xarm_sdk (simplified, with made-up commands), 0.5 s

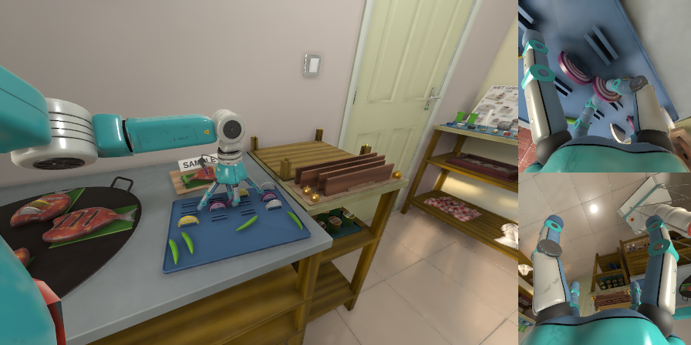R 301 -379 424, 0 0 -100, 0 100 0, 126, tips 0 -73 123, 72 0 123, 0 72 123, -72 0 123. L 438 401 15, 0 1 -100, 45 89 1, 7, tips 0 12 119, 89 0 115, 0 -8 118, -90 0 114. Base. Head 40 27. Camera 146 59 334, 68 57 -45, 64 -77 0
right.set_servo_cartesian([301.0, -379.0, 423.7, 180.0, -0.1, -180.0])
right.set_gripper_position(850)
right.move_thumb(0.0, -72.6, 123.2)
right.move_index(72.4, 0.0, 123.3)
right.move_middle(0.0, 72.4, 123.3)
right.move_ring(-72.4, 0.0, 123.3)
left.set_servo_cartesian([438.3, 400.7, 15.2, 179.4, -0.1, 153.5])
left.set_gripper_position(49)
left.move_thumb(0.0, 12.2, 119.1)
left.move_index(88.9, 0.0, 114.5)
left.move_middle(0.0, -8.5, 117.7)
left.move_ring(-89.7, 0.0, 114.2)
base.move(0.0, 0.0, 0.0)
head.move(40.0, 27.0)

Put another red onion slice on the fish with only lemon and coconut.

right.set_servo_cartesian([301.3, -379.0, 423.6, 180.0, -0.1, -180.0])
right.move_index(72.3, 0.0, 123.3)
left.set_servo_cartesian([442.5, 406.4, 20.4, 179.9, 0.1, 163.8])
left.set_gripper_position(163)
left.move_thumb(0.0, 18.9, 123.5)
left.move_index(94.3, 0.0, 109.8)
left.move_middle(0.0, -18.9, 123.3)
left.move_ring(-96.3, 0.0, 109.0)
